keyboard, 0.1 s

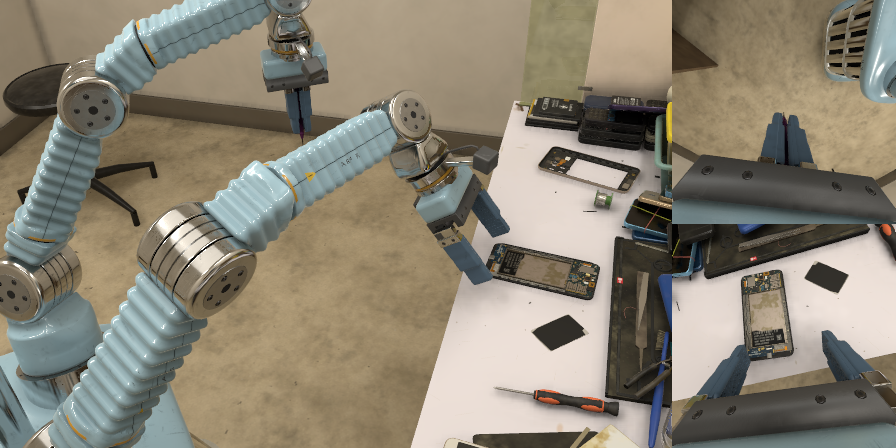R 168 655 756, 55 80 -23, -39 0 -92, 94. L -94 587 1012, 1 100 0, -98 1 -21, 7. Camera 695, -4 62 78, 100 6 0

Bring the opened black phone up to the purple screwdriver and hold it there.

R> d11 f1 w2 e1 L> x7
